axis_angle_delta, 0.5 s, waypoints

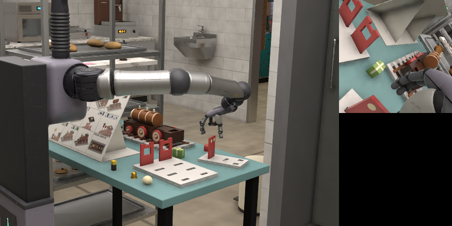R 534 -268 107, -2 4 -100, -33 94 5, 60, tips 13 3 107, 19 75 105, 5 76 105, -9 34 55. Base. Camera -837 -1593 615, 64 73 -22, 76 -65 2

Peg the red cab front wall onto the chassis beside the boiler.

position: 0.1 0.0 -1.9; rotation: -0.54 -0.80 -0.25 0.1; gripper: 2.7; thumb: 0.0 1.5 -0.2; index: 0.1 -2.0 0.0; middle: 0.0 -2.0 0.0; ring: 0.0 -0.1 0.0
base: 0.0 0.0 0.0
